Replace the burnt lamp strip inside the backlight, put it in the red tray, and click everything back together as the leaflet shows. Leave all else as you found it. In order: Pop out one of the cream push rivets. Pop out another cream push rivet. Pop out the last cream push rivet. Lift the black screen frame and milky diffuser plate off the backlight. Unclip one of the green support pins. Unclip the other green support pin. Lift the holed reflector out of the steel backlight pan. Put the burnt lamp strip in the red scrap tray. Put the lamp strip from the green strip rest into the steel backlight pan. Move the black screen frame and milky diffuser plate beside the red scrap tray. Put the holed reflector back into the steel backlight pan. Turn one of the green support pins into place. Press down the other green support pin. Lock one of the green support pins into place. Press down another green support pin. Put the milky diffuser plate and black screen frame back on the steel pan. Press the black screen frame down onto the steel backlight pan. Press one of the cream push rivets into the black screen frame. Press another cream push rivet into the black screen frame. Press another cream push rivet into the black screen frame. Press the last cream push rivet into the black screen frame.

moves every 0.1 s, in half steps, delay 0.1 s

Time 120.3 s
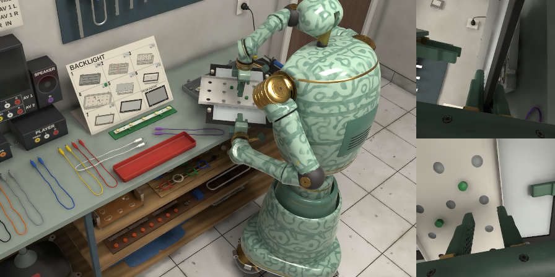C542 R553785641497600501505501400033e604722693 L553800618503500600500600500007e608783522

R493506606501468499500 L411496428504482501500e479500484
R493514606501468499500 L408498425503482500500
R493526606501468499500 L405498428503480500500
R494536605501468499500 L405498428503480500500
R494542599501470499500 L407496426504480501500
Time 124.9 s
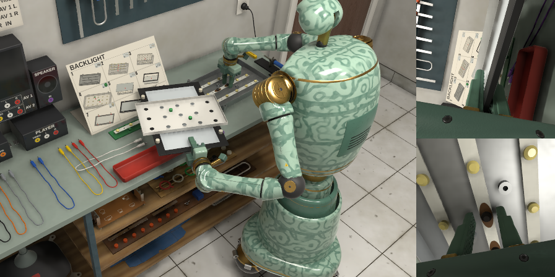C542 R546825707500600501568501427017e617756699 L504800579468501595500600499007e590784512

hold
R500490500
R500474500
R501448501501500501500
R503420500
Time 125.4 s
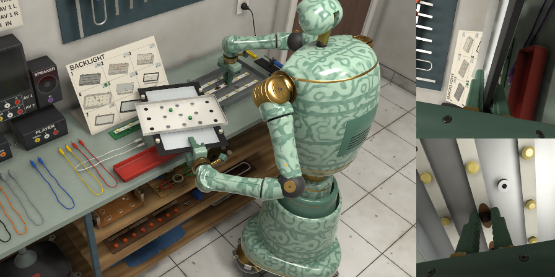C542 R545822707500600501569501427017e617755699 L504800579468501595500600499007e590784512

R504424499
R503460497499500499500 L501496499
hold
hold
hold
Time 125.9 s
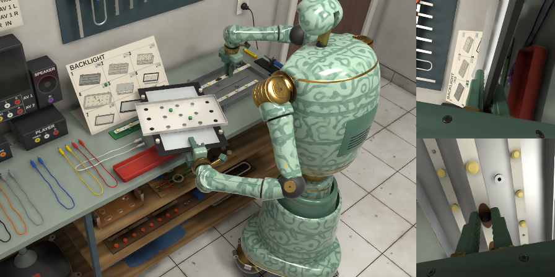C542 R546810707500600501568501427017e618749703 L504800579468501595500600499007e590784512

hold
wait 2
R514502463504502504500
R527506425510502510500
R537510407513502510500
R537510407511502509500
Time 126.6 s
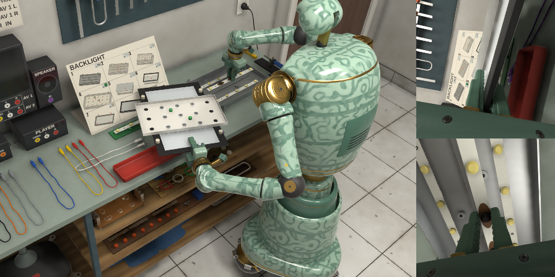C542 R549811697495600506567508427017e622751705 L504800579468501595500600499007e590784512

R534510407510504510500
R534510407511504511500
R536508405511502511500
R536508405513502510500
R534510407511504509500
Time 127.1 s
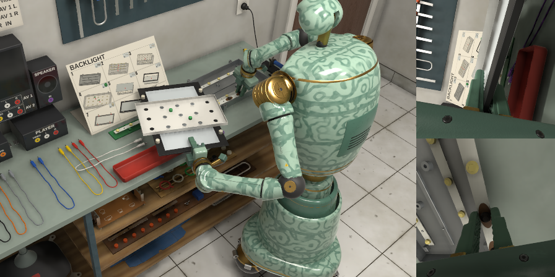C542 R559814673485597517564523426017e625753706 L504800579468501595500600499007e590784512

R533508414510502510500
R521504448
R509502480501500501500
hold
hold
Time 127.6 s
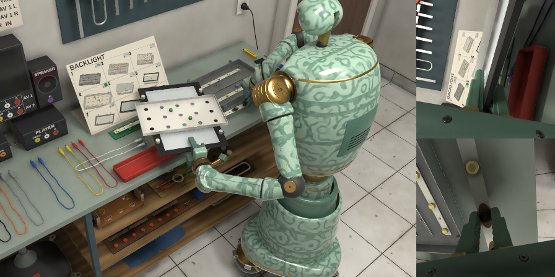C542 R564815658480595523561531427017e619754702 L504800579468501595500600499007e590784512

hold
B500507500
B500518500
B500526500
R499498496 B500525500
B500517500
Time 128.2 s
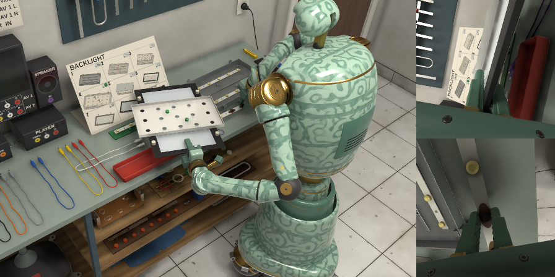C542 R559816654480595523561530427017e614754698 L499800575468501595500600499007e585784508

hold
hold
B500501500
B500502500
B500503500
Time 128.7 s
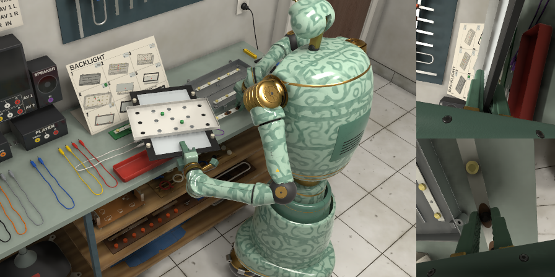C542 R556815651480595523561530427017e611754695 L496800572468501595500600499007e582784505

B500503500
B500503500
B500504500
B500505500
B500506500
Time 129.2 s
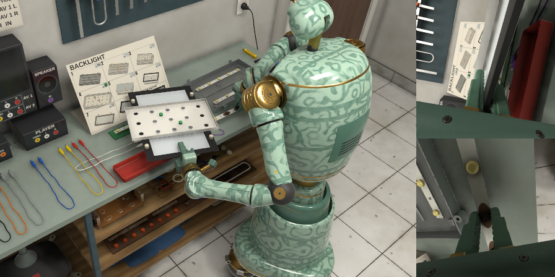C542 R554815650480595523561530427017e610754694 L494800571468501595500600499007e580784504

B500506500
B500507500
B500507500
B500508500
B500508500
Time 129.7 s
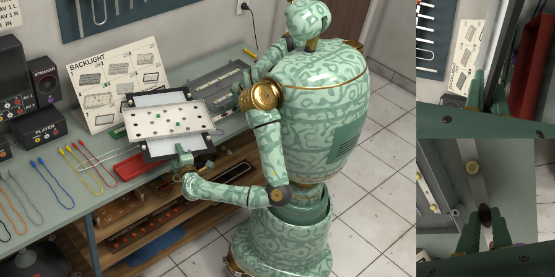C542 R552815648480595523561530427017e607754692 L492800568468501595500600499007e578784502

B500508500
B500509500
B500510500
B500510500
B500510500
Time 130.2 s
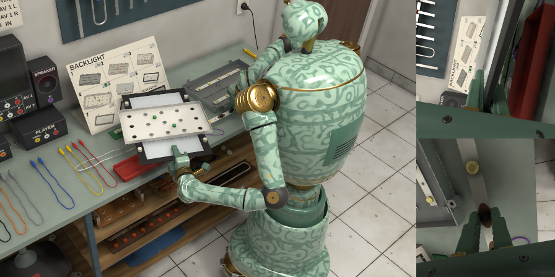C542 R548815645480595523561530427017e603754689 L488800566468501595500600499007e574784499

B500510500
B500511500
B500511500
B500511500
B500511500
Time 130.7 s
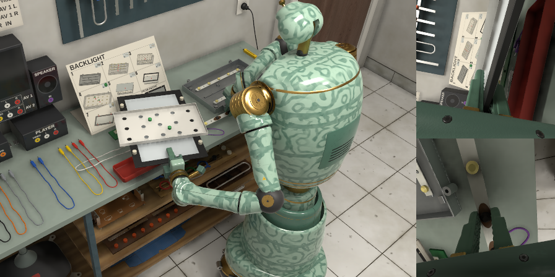C542 R544815641480595523561530427017e599754685 L484800562468501595500600499007e570784495

B500511500
B500511500
B500511500
B500512500
B500512500
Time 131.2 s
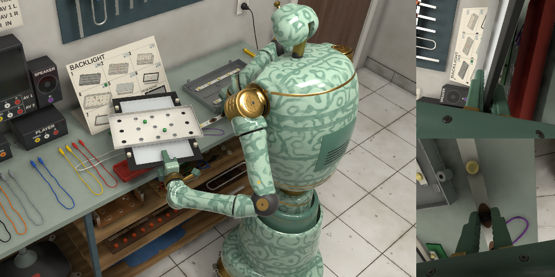C542 R539815638480595523561530427017e595754682 L479800558468501595500600499007e565784492

B500511500
B500511500
B500511500
B500510500
B500510500
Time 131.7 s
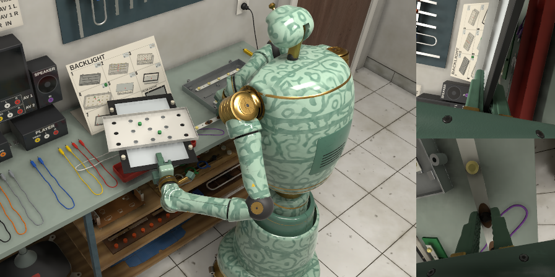C542 R535815634480595523561530427017e590754678 L475800554468501595500600499007e561784488

B500510500
B500510500
B500510500
B500509500
B500509500
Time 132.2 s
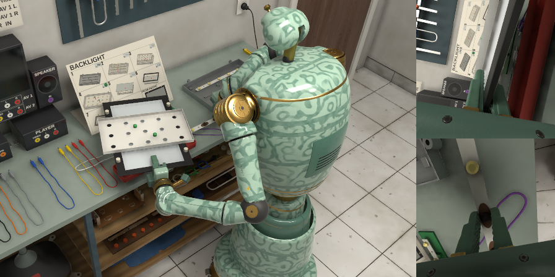C542 R531815631480595523561530427017e586754674 L470800551468501595500600499007e556784484

B500508500
B500508500
B500507500
B500507499
B500506500
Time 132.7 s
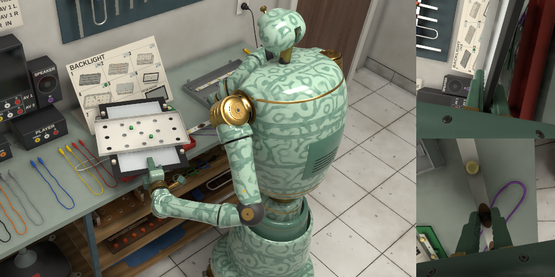C542 R527815628480595523561530427017e583754672 L467800548468501595500600499007e553784482

B500505500
B500505500
B500505500
B500504500
B500503500
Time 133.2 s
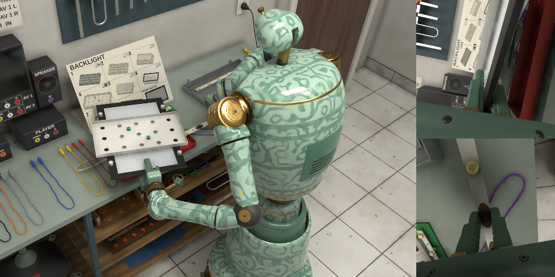C542 R525815626480595523561530427017e580754670 L465800547468501595500600499007e551784480

B500503500
hold
hold
B500501500
B500505500
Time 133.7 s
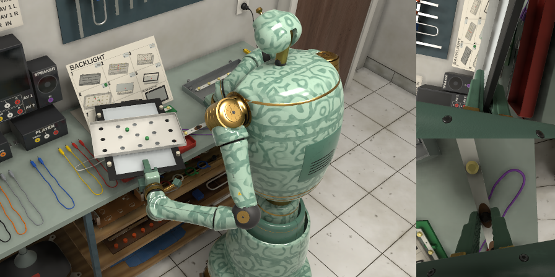C542 R524815625480595523561530427017e579754669 L464800546468501595500600499007e550784479

B500515500
B500524500
B500527500
B500521500
hold
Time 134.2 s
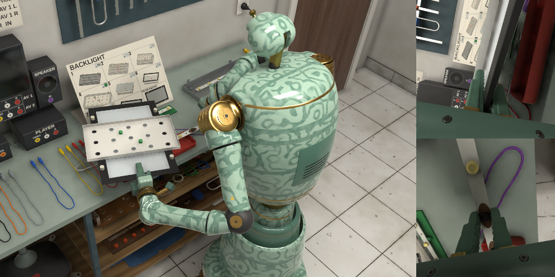C542 R517815620481595523561530427017e573754664 L457800540468501595500600499007e543784474

hold
B500501500
hold
B500502500
B500503500
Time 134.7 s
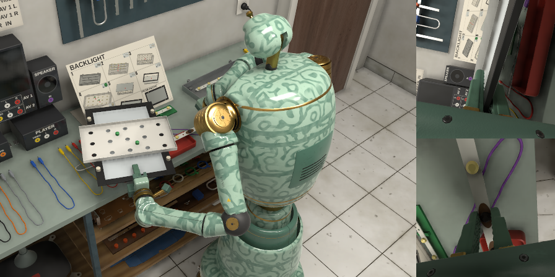C542 R515815618480595523561530427017e571754662 L455800539468501595500600499007e541784472

B500504500
B500504500
B500505500
B500505500
B500506500
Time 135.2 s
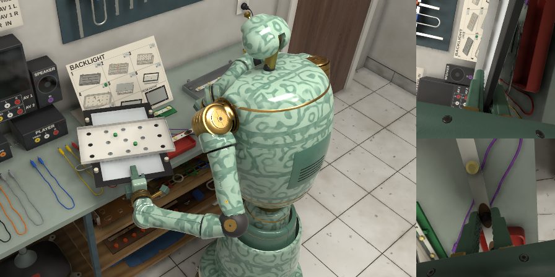C542 R514815617480595523561530427017e569754661 L454800537468501595500600499007e540784471

B500506500
B500507500
B500508500
B500508500
B500508500
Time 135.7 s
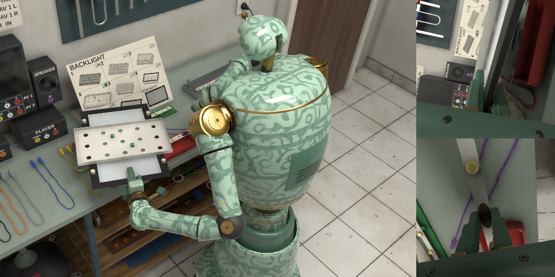C542 R511815615480595523561530427017e566754658 L451800535468501595500600499007e537784468

B500509500
B500510500
B500510500
B500510500
B500510500
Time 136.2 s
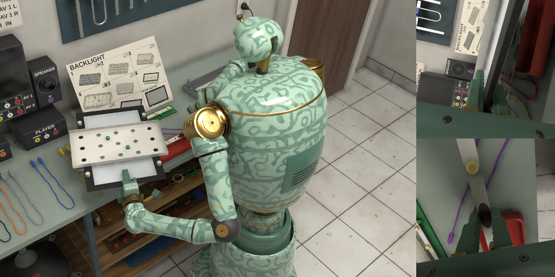C542 R507815611480595523561530427017e563754655 L447800532468501595500600499007e533784465

B500510500
B500511500
B500511500
B500511500
B500511500
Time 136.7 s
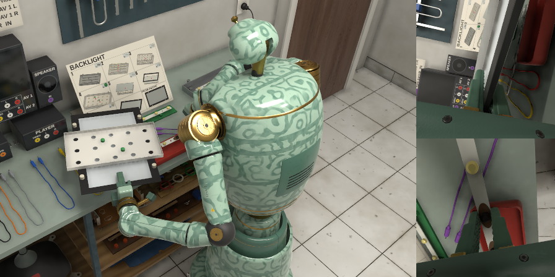C542 R503815608480595523561530427017e558754652 L443800528468501595500600499007e529784462

B500512500
B500512500
B500511500
B500511500
B500511500
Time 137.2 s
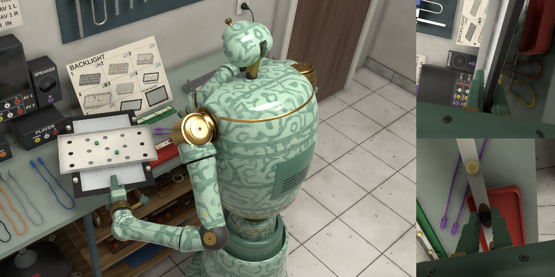C542 R498815604480595523561530427017e554754648 L438800525468501595500600499007e524784458

B500511500
B500511500
B500511500
B500511500
B500510500
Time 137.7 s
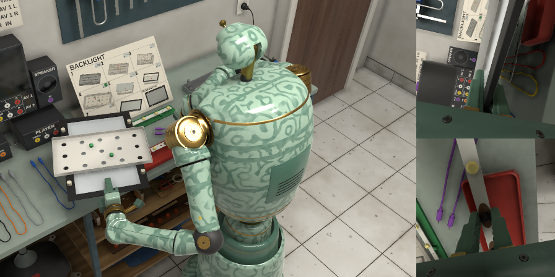C542 R494815600480595523561530427017e549754644 L434800521468501595500600499007e520784454

B500510500
B500509500
B500509500
B500509500
B500509500
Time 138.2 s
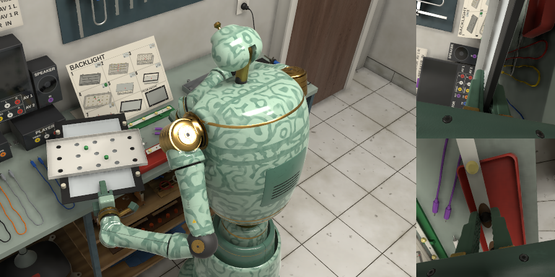C542 R490815597480595523561530427017e545754641 L430800518468501595500600499007e516784451

B500508500
B500507500
B500507500
B500506500
B500506500
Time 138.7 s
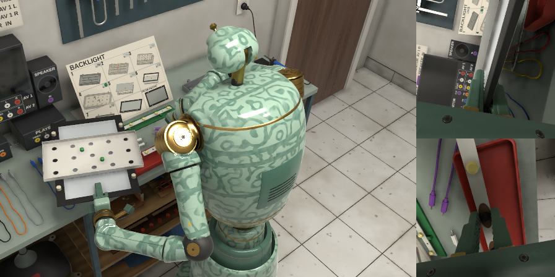C542 R487815595480595523561530427017e542754638 L427800515468501595500600499007e513784448

B500505500
B500505500
B500504500
B500503500
B500503500
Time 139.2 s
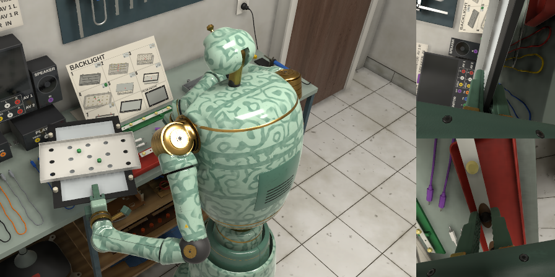C542 R485815593480595523561530427017e540754637 L424800513468501595500600499007e510784447

hold
B500502500
hold
B500503500
B500511500
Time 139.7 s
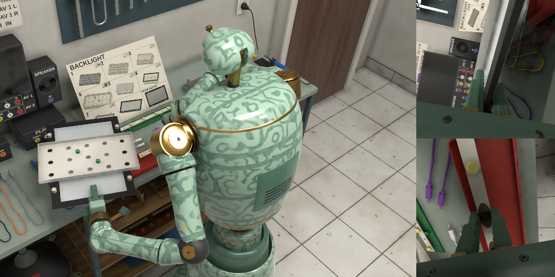C542 R484815592480595523561530427017e539754636 L424800513468501595500600499007e510784446

B500523500
B500533500
B500538500
B500536500
B500529500
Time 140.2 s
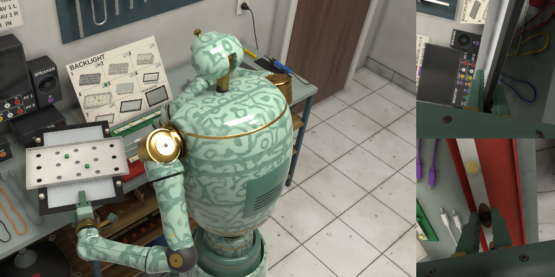C542 R474815584480595523561530427017e529754628 L414800504468501595500600499007e500784438

B500517500
hold
hold
hold
hold
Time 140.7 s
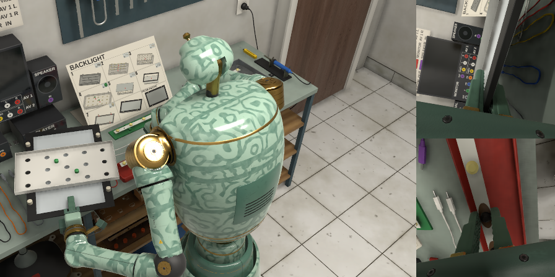C542 R468815579480595523561530427017e523754623 L408800500468501595500600499007e494784433

hold
hold
hold
hold
L501498499500500500500
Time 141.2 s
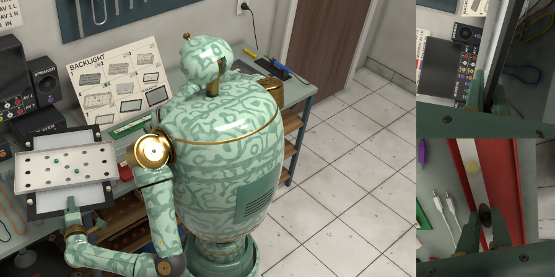C542 R468815579480595523561530427017e523754623 L408800499468501595500600499007e494784433

hold
hold
hold
hold
hold
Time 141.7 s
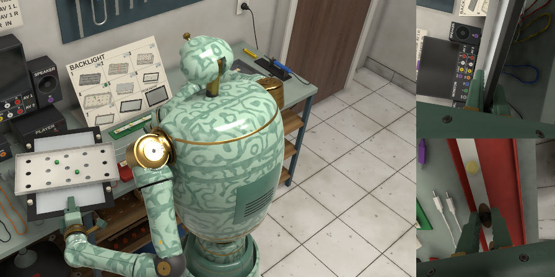C542 R468815579480595523561530427017e523754623 L408801499468503595501600497007e494783432

L501496501
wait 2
R507494501 L500494506508500503500
R513490504499502499500 L500492511511502503500
R510492504 L500494511
hold
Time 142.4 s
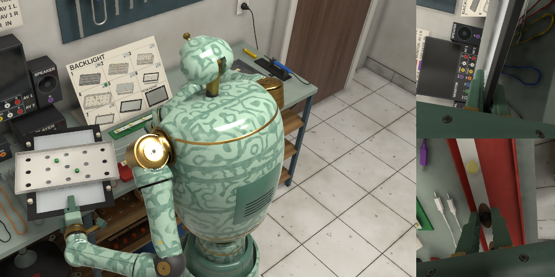C542 R469814579481595523561530427017e524753624 L408800501469500595500600500007e493784433

hold
hold
R500498500
hold
R499498499
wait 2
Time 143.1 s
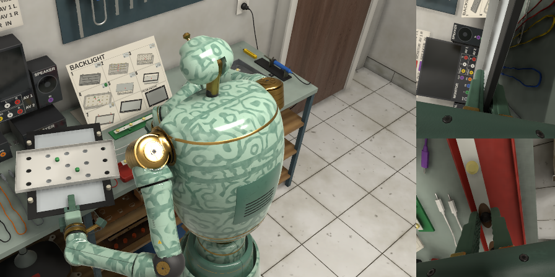C542 R469814580481596523561529426017e524752624 L407800501469500595500600500007e493784433

hold
hold
R501532501500498500500
R501562501
R501558501
R501532499
